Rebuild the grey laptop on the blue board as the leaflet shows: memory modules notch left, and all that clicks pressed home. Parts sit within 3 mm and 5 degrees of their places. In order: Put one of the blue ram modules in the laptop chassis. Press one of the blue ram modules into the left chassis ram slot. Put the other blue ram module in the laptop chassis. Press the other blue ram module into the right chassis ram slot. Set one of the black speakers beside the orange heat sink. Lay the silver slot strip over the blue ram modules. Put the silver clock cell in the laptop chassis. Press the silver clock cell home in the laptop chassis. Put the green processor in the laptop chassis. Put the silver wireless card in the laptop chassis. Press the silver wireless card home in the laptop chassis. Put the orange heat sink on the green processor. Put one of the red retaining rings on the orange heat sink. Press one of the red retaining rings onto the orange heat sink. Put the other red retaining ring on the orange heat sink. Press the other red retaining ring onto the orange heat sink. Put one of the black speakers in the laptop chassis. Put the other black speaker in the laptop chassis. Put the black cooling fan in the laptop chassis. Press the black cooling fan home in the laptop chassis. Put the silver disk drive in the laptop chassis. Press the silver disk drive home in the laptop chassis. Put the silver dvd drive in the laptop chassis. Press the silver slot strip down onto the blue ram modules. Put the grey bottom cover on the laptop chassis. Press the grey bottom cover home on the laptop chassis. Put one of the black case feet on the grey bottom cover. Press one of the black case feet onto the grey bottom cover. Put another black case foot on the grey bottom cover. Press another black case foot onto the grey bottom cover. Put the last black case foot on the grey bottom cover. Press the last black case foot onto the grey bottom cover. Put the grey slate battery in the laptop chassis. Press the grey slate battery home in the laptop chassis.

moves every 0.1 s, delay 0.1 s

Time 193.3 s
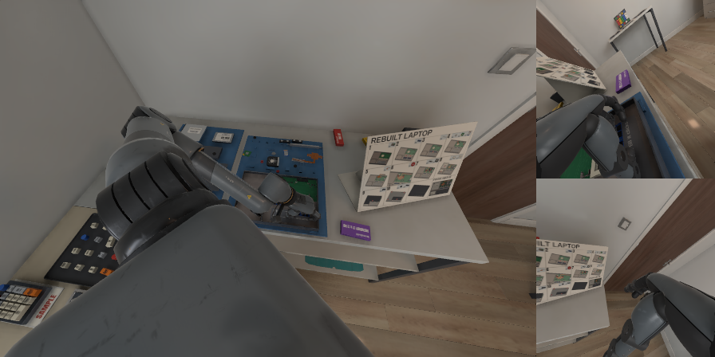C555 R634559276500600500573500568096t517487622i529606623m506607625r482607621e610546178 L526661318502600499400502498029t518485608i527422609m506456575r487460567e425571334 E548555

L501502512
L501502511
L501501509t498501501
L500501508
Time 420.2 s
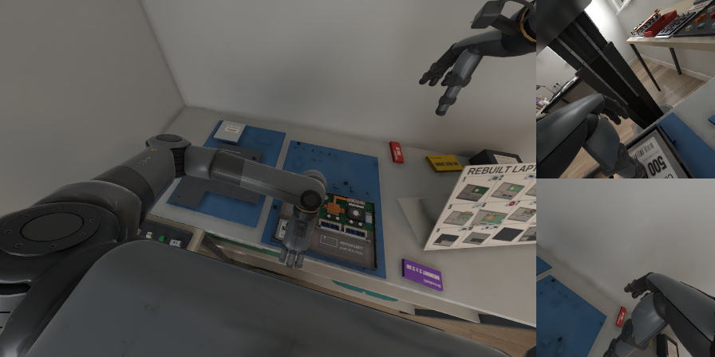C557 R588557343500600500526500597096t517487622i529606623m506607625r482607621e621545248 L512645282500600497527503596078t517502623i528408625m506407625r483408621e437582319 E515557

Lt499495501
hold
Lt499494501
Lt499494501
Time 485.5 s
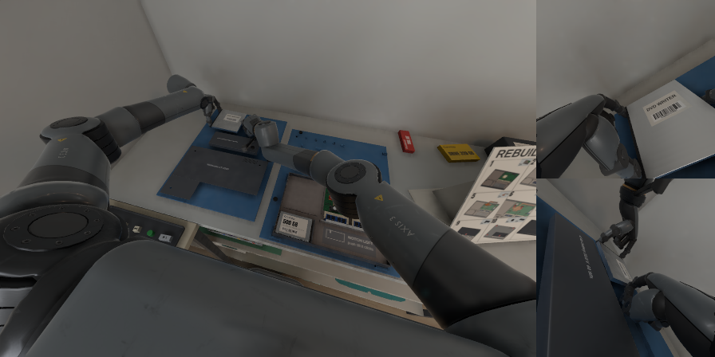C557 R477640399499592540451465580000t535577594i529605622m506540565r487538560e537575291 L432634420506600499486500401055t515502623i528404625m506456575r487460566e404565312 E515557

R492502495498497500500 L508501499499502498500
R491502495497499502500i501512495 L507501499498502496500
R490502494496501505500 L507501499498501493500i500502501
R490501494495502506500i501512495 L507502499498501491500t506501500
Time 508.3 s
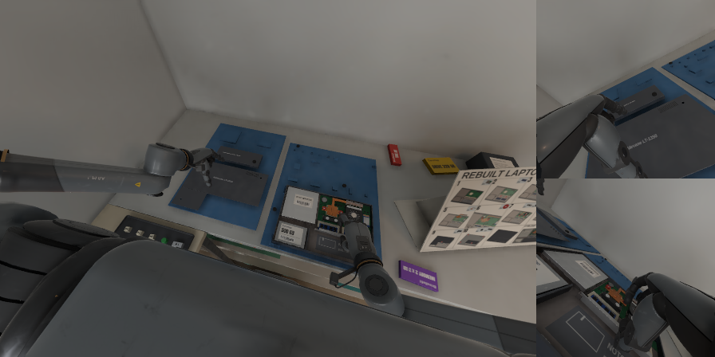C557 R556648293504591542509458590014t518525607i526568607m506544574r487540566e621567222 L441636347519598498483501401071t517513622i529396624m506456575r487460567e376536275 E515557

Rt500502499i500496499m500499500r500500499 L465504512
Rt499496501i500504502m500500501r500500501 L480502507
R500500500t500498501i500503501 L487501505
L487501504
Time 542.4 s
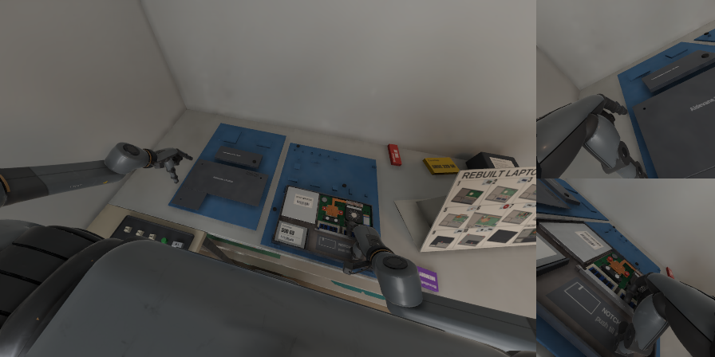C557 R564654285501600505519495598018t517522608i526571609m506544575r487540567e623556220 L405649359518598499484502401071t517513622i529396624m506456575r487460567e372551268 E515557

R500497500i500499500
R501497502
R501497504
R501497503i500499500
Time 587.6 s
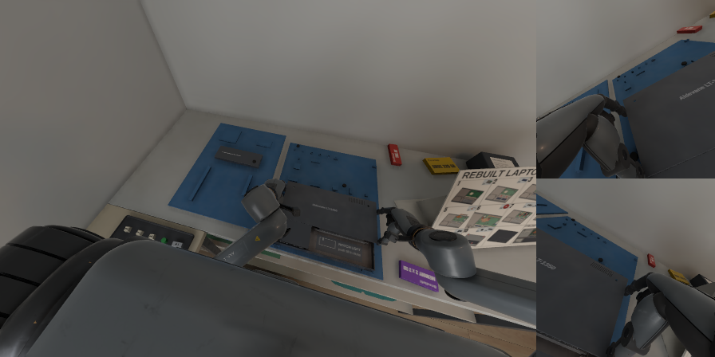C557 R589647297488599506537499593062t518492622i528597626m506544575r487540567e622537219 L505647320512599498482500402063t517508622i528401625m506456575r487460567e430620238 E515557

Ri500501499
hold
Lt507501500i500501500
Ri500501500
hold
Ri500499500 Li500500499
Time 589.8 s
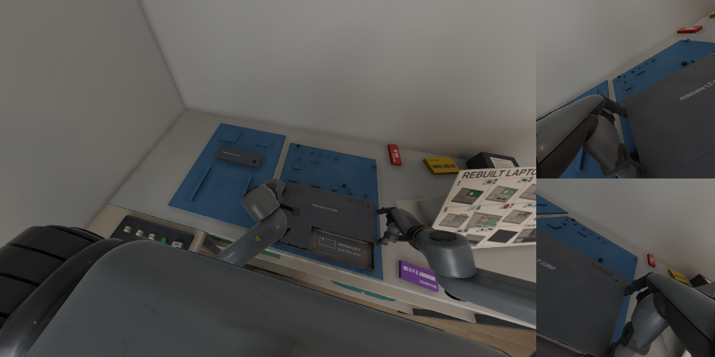C557 R589647297488599506537499593063t517491622i528596626m506544575r487540567e622537219 L505647320513599498482500402063t517509622i528404626m506456575r487460567e430620238 E515557

hold
Ri500501500 Li500499500
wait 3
Li500500499
Li500499499
hold
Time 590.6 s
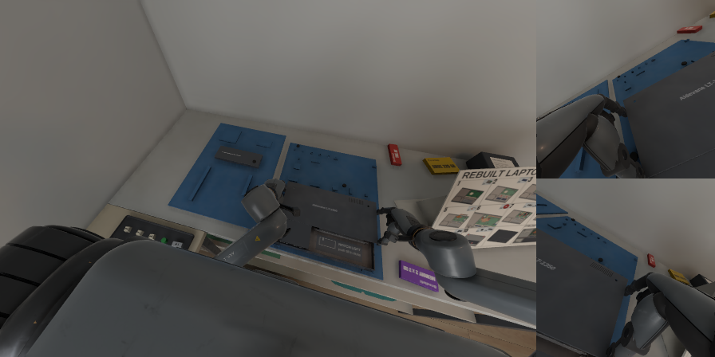C557 R589647297488599506537499593063t517491622i528597626m506544575r487540567e622537219 L505647320513599498482500402063t517509622i528403626m506456575r487460567e430620238 E515557

Ri500501500
Li500500501
Ri500501499 Li500501501
Ri500501499 Li499502501
Ri500502499
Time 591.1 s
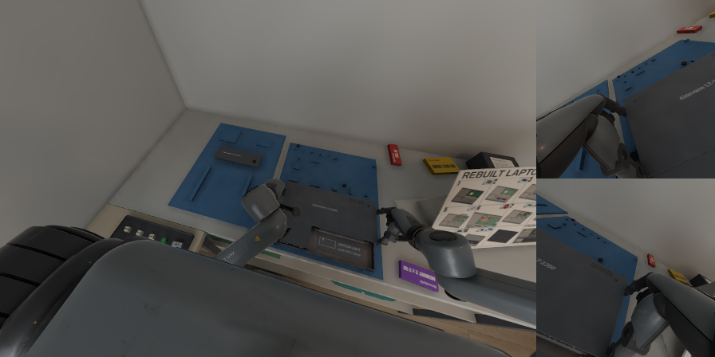C557 R589647297488599506537499593063t518491622i528597626m506544575r487540567e622537219 L505647320512599498482500402063t517508622i528401626m506456575r487460567e430620238 E515557

Li500501500
Ri500501500 Li500500499
Li500499499
Ri500499500 Li500498499
Li500499500
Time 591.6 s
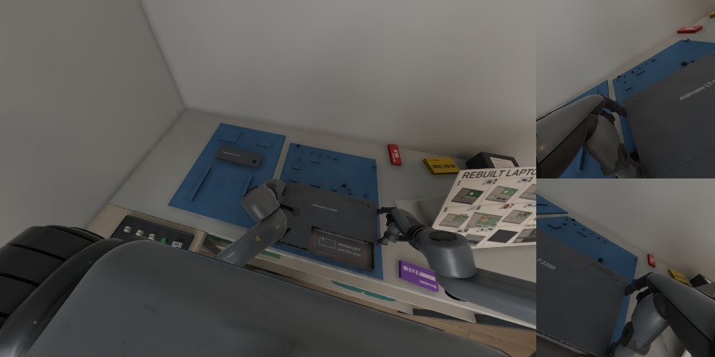C557 R589647297488599506537499593063t518491622i528598625m506544575r487540567e622537219 L505647320513599498482500402063t517508622i528402625m506456575r487460567e430620238 E515557

Ri500499500
Li500501501
Ri500499501 Li500502501
hold
Ri500498501 Li500502500
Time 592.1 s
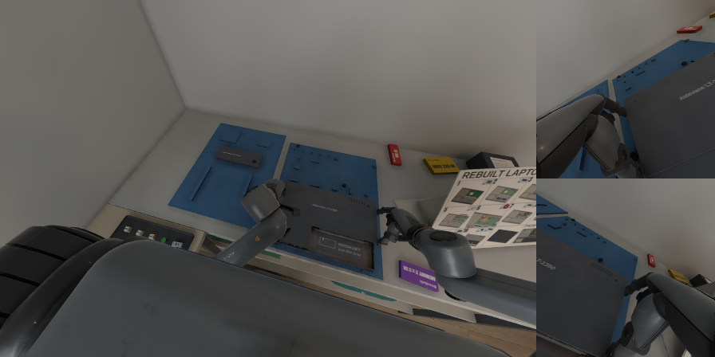C557 R589647297488599506537499593063t518491622i528596626m506544575r487540567e622537219 L505647320513599498482500402063t517508622i528402626m506456575r487460567e430620238 E515557

Li500501500
Ri500499500 Li500500499
Li500499500
Ri500501499 Lt508500500
hold
Ri500502500 Li500501500
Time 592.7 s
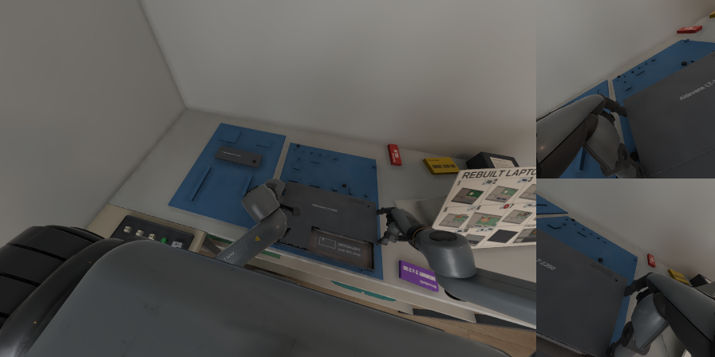C557 R589647297488599506537499593062t518491622i528596626m506544575r487540567e622537219 L505647320512599498482500402063t517508622i528402626m506456575r487460567e430620238 E515557

Ri500501500
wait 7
Li500501500
hold
hold
Ri500499500 Li500501500
Li500502500
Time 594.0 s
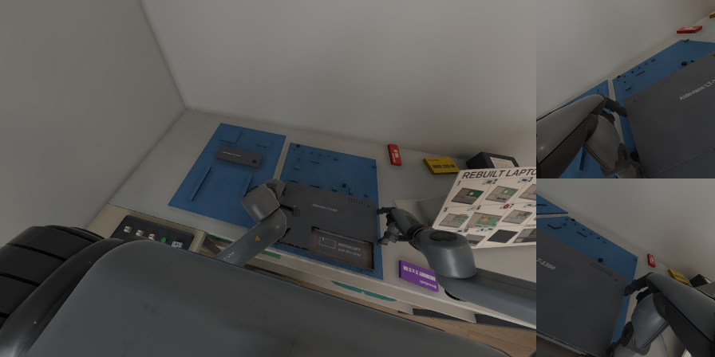C557 R589647297488599506537499593062t517491622i528596626m506544575r487540567e622537219 L505647320512599498482500402062t518508622i528403625m506456575r487460567e430620238 E515557

Li500502501
Li500502501
Li500503501
Ri500499500
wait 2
Li500501500
Ri500499501
Ri500498501
hold
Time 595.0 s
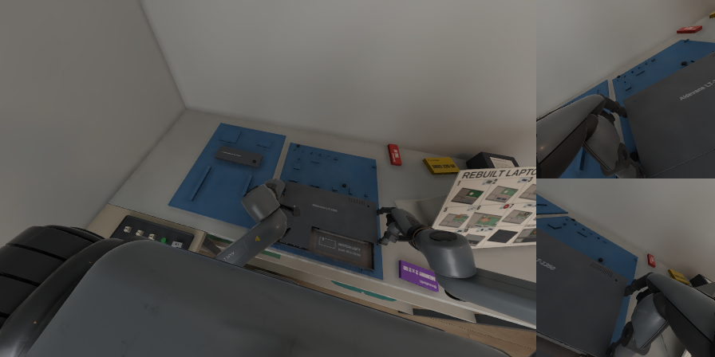C557 R589647297488599506537499593062t517491622i528595626m506544575r487540567e622537219 L505647320513599498482500402062t518508622i528404626m506456575r487460567e430620238 E515557

hold
Ri500499500
hold
Ri500501500
R493499501t508500501 L504501499
R493501501500501500500 L503505499
R492504501 L502508499500500498500
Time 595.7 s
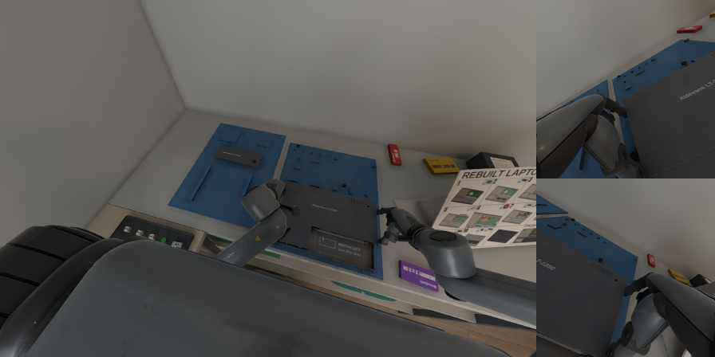C557 R589647297489599506537499593063t517490622i528596626m506544575r487540567e622537219 L504647320512599498482500402062t518508622i528404626m506456575r487460567e430620238 E515557

R492505501500500500500i500501499 L502508498
R493505502500500500500 L503508498
R494505501i500502499 L504507498
R494506500t508501500 L504506498
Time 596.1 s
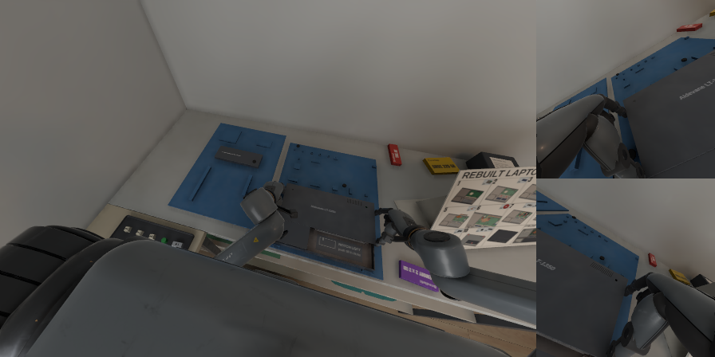C557 R589649297490599506537499593064t517490622i528596626m506544575r487540567e623538221 L504651320513599498482500402062t518508622i528404626m506456575r487460567e428620237 E515557

R494508500 L505505499499500499500t507500500
R495509500i500501500 L504505499
R498510499i500499500 L501503500i500502500
R501509498 L499502501
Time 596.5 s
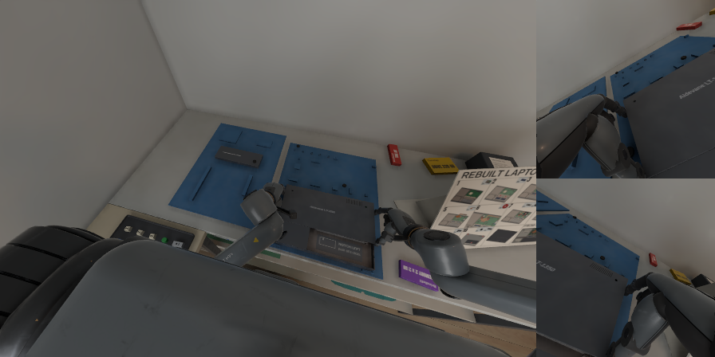C557 R589650297489599505536499593065t517489622i528597625m506544575r487540567e623539222 L504653320514599497482500402062t519508622i528404626m506456575r487460567e429620237 E515557

R504509497 L496501502t505501500
R505506497t505502500i500503500 L495498503i500496500
R503499497i501507499 L496492502t501500500i501491499
R501492498t499503501i501508499 L498487501t498501500i501490498
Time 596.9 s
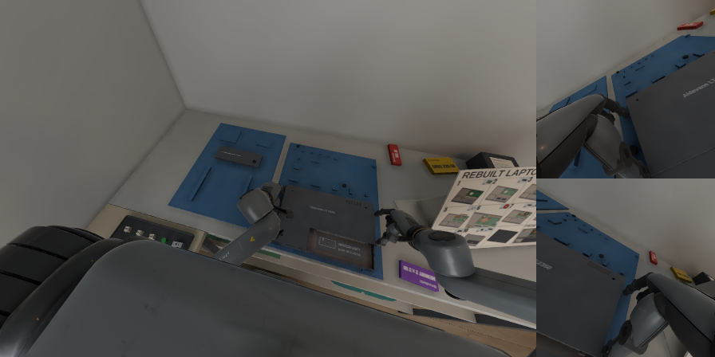C557 R591650296488599504536501593065t524490622i528598625m506544575r487540567e623538220 L502652320514599497482500402063t524509622i528403626m506456575r487460567e427619236 E515557

R500487500t497501501 L499485500t495503500
R500487500t494497500 L499488500t494504500
R500493500t494496500 L499494500
Ri500502499 L500498500
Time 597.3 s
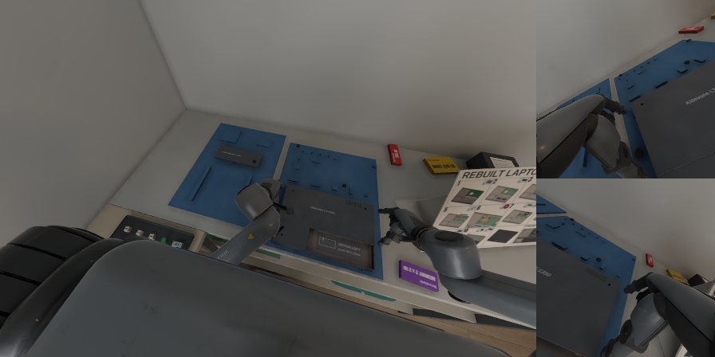C557 R591645296489599506537499593067t520490622i529603624m506544575r487540567e622536217 L501647321514599497482500402071t518512622i529395624m506456575r487460567e427620237 E515557

hold
hold
hold
hold
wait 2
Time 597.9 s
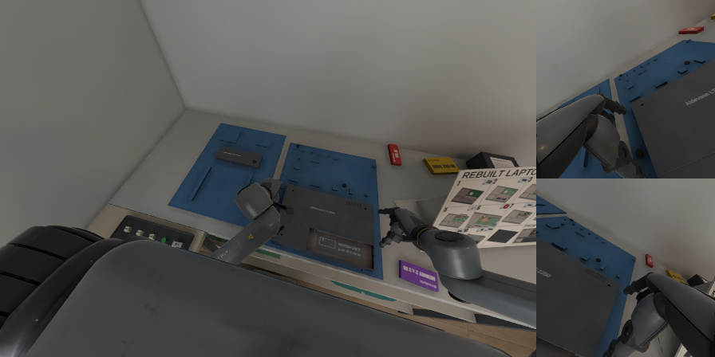C557 R591645296489599506537499593069t517487622i529601625m506544575r487540567e622535217 L501647320514599497482500402071t517513622i529395624m506456575r487460567e427620237 E515557

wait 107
L500499500
L500498500t500498501i500502501
L501498500t499492502i499508501
L503499499t500489502i499511501
L506500498t500487501i499512500
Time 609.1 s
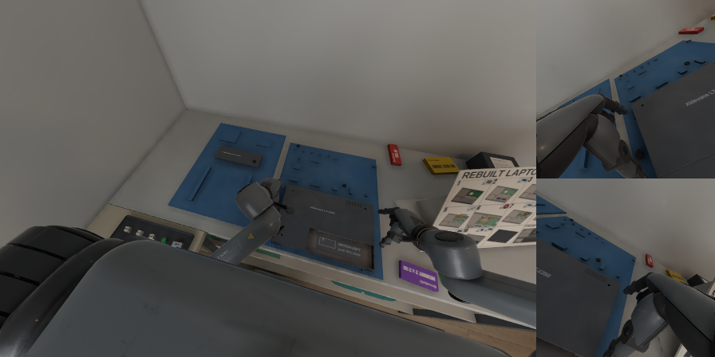C557 R591645296489599506537499593069t517487622i529601625m506544575r487540567e622535217 L502646320514599497482500402068t517511622i529398625m506456575r487460567e428620237 E515557

L508501497500500501500t500490500i499511494
L511500496i499512489e502502508
L513500496501500501500i499512485e500502512
L514501496500500502500t500499496i499511489e501502515
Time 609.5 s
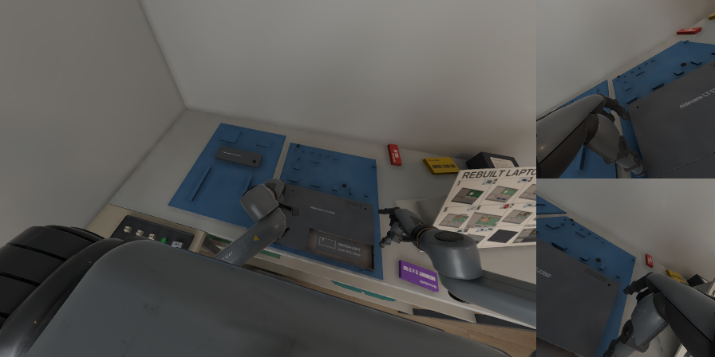C557 R591645296489599506537499593069t517487622i529601625m506544575r487540567e622535217 L505646319513599497482500402045t517497625i527415620m506456575r487460567e429620239 E515557

L516501495500500502500t500495492i499510494e505502513
L518501494500500502500t500489484i499510498e505502515
L519502493500500502500t500489486i499505500e505502518
L519502493500500502500t500490491i499505500e508502516
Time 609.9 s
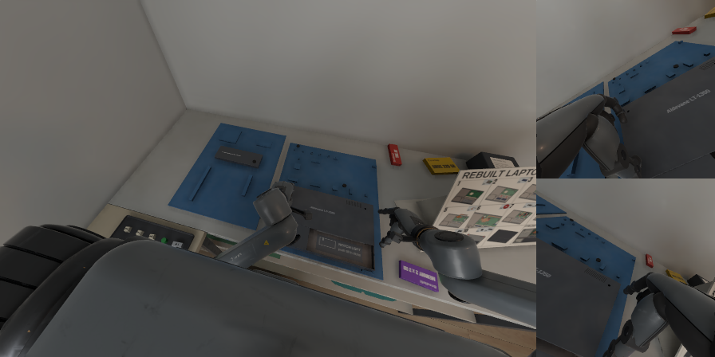C557 R591646296489599506537499593069t517487622i529601625m506544575r487540567e622535217 L512647317510599498482500402032t517490617i526428609m506456575r487460567e431621245 E515557

L520501493500500502500t500490497i500503500e510502516
L521501493500500502500t500494499i500503500e510501520
L521502493500500502500e509500523
L521502493500500502500t500498500e510499523
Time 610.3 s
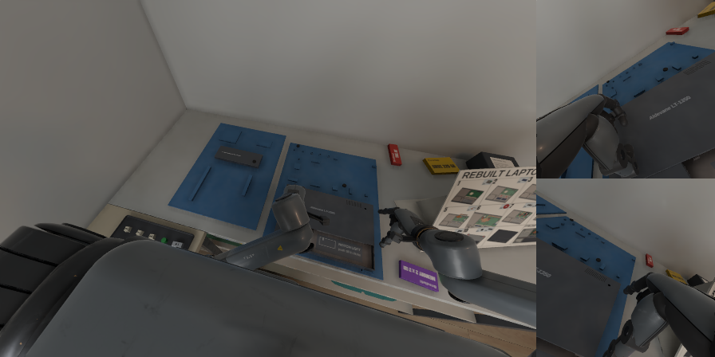C557 R591645296489599506537499593069t517487622i529601625m506544575r487540567e622535217 L521647314507600498483499402017t517478608i526433609m506456575r487460567e435622253 E515557

L521502493500500502500t500498500e511499522
L520502493500501502500t500497500e512498521
L519502493500501502500t500499499i500502499e514499514
L518502494t500494498i499507497m500500498r500500498
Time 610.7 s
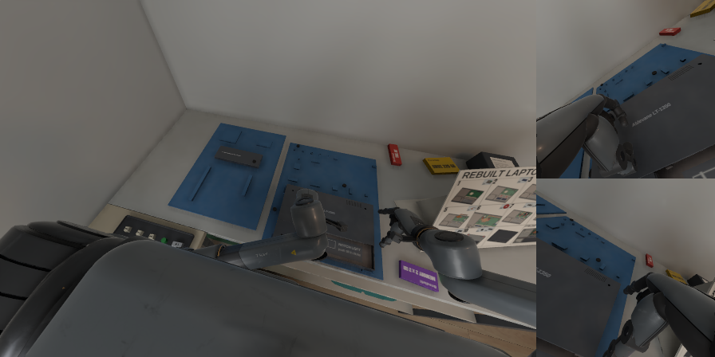C557 R591645296489599506537499593069t517487622i529601625m506544575r487540567e622535217 L530648311504600499482499402015t517476608i526434609m506456575r487460567e440621263 E515557

L517503495500500501500t500499500i500501500m500500501r500500499
L515503495500500502500t501494499i500504499m500500498r500500498
L513503496t500501501i500496502m500500501r500500501
L511503496500500501500
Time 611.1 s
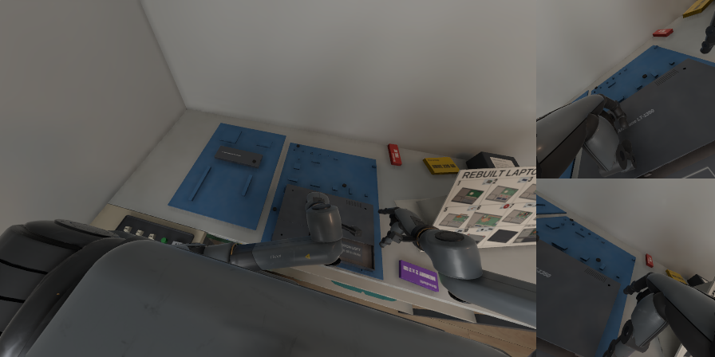C557 R591645296489599506537499593069t517487622i529601625m506544575r487540567e622535217 L537649309501600499482499402009t517473607i525437608m506456574r487460566e447621265 E515557

L509503497
L506503498
L503504499
L501506499
